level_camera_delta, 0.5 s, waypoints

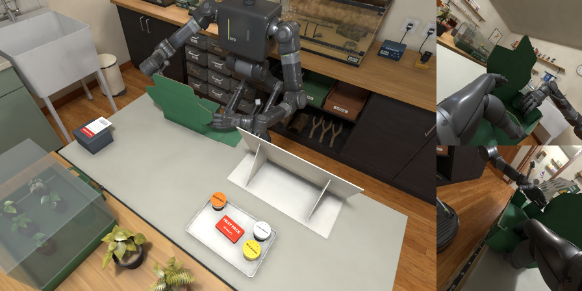R -206 832 1029, 9 99 -6, 85 -11 -51, 24, tips 16 32 123, 21 70 125, 4 71 124, -12 71 121, -28 69 109. L -11 765 902, -74 9 66, 66 27 70, 96, tips 15 15 120, 21 -111 121, 4 -112 122, -13 -114 117, -28 -112 97. Base. Camera 1660, 1 75 67, 100 -1 0

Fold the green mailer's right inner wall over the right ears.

R498507501501501501485t503526489i499483496m500492498r500497499l500500500 L501505506499503501500t500505498i500497499m500498499r500500500l500500500 B500500500
